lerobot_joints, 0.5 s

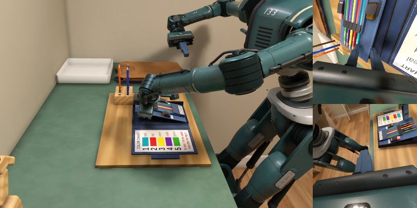R joints 71 86 -85 110 -31 73 -90, 325 -251 197, -18 87 -45, 98 16 -8, 0. L joints 82 35 -108 86 126 -34 17, 512 40 67, 8 -70 -71, 17 71 -68, 28. Torso joints 376. Base. Camera 546 1025 545, -7 -91 -42, -100 6 3
{"right_j1.pos": 70.8, "right_j2.pos": 86.3, "right_j3.pos": -84.8, "right_j4.pos": 110.4, "right_j5.pos": -30.9, "right_j6.pos": 72.6, "right_j7.pos": -90.3, "right_grip.pos": 0, "left_j1.pos": 82.4, "left_j2.pos": 35.3, "left_j3.pos": -107.5, "left_j4.pos": 85.6, "left_j5.pos": 125.9, "left_j6.pos": -34.4, "left_j7.pos": 16.8, "left_grip.pos": 25, "t1.pos": 375.7, "forward.pos": 0.0, "left.pos": 0.0, "turn_left.pos": 0.0}

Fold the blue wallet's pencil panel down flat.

{"right_j1.pos": 70.8, "right_j2.pos": 86.4, "right_j3.pos": -84.7, "right_j4.pos": 110.7, "right_j5.pos": -31.1, "right_j6.pos": 72.4, "right_j7.pos": -90.3, "right_grip.pos": 36, "left_j1.pos": 80.2, "left_j2.pos": 34.3, "left_j3.pos": -107.0, "left_j4.pos": 83.0, "left_j5.pos": 127.1, "left_j6.pos": -34.5, "left_j7.pos": 17.7, "left_grip.pos": 25, "t1.pos": 375.8, "forward.pos": 0.0, "left.pos": -0.1, "turn_left.pos": 0.0}
